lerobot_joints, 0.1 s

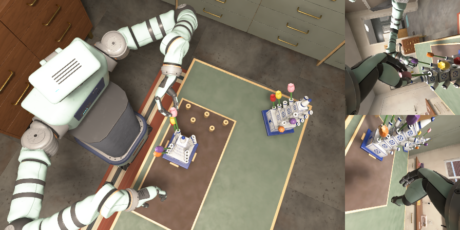R joints 107 81 -66 110 113 -73 12, 552 -190 204, 36 -21 -91, 50 87 0, 41, tips 12 12 105, 18 66 106, 3 66 105. L joints 90 75 -28 119 126 -62 -34, 458 85 319, 72 -38 -58, 36 92 -15, 17, tips 12 -24 104, 18 -53 105, 3 -54 105. Torso joints 148. Base. Camera 590 -129 1102, -15 25 -96, 86 52 0
{"right_j1.pos": 107.0, "right_j2.pos": 80.5, "right_j3.pos": -65.7, "right_j4.pos": 109.8, "right_j5.pos": 112.5, "right_j6.pos": -73.3, "right_j7.pos": 11.7, "right_grip.pos": 51, "right_thumb_x.pos": 12.4, "right_thumb_y.pos": 12.4, "right_thumb_z.pos": 104.7, "right_index_x.pos": 17.7, "right_index_y.pos": 65.9, "right_index_z.pos": 105.8, "right_middle_x.pos": 3.1, "right_middle_y.pos": 66.1, "right_middle_z.pos": 105.5, "left_j1.pos": 90.1, "left_j2.pos": 75.1, "left_j3.pos": -28.1, "left_j4.pos": 119.3, "left_j5.pos": 126.3, "left_j6.pos": -62.2, "left_j7.pos": -33.7, "left_grip.pos": 21, "left_thumb_x.pos": 12.4, "left_thumb_y.pos": -24.2, "left_thumb_z.pos": 104.2, "left_index_x.pos": 17.8, "left_index_y.pos": -52.8, "left_index_z.pos": 105.4, "left_middle_x.pos": 3.0, "left_middle_y.pos": -54.5, "left_middle_z.pos": 105.3, "t1.pos": 148.0, "forward.pos": 0.0, "left.pos": 0.0, "turn_left.pos": 0.0}

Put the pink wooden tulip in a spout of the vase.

{"right_j1.pos": 107.0, "right_j2.pos": 80.5, "right_j3.pos": -65.7, "right_j4.pos": 109.8, "right_j5.pos": 112.5, "right_j6.pos": -73.3, "right_j7.pos": 11.7, "right_grip.pos": 51, "right_thumb_x.pos": 12.5, "right_thumb_y.pos": 11.9, "right_thumb_z.pos": 104.7, "right_index_x.pos": 17.7, "right_index_y.pos": 66.0, "right_index_z.pos": 105.8, "right_middle_x.pos": 3.2, "right_middle_y.pos": 66.2, "right_middle_z.pos": 105.4, "left_j1.pos": 89.9, "left_j2.pos": 75.1, "left_j3.pos": -28.1, "left_j4.pos": 119.4, "left_j5.pos": 126.2, "left_j6.pos": -62.1, "left_j7.pos": -33.7, "left_grip.pos": 2, "left_thumb_x.pos": 12.8, "left_thumb_y.pos": -34.1, "left_thumb_z.pos": 101.4, "left_index_x.pos": 17.4, "left_index_y.pos": -46.1, "left_index_z.pos": 103.4, "left_middle_x.pos": 3.3, "left_middle_y.pos": -51.8, "left_middle_z.pos": 104.1, "t1.pos": 148.0, "forward.pos": 0.0, "left.pos": 0.1, "turn_left.pos": 0.0}
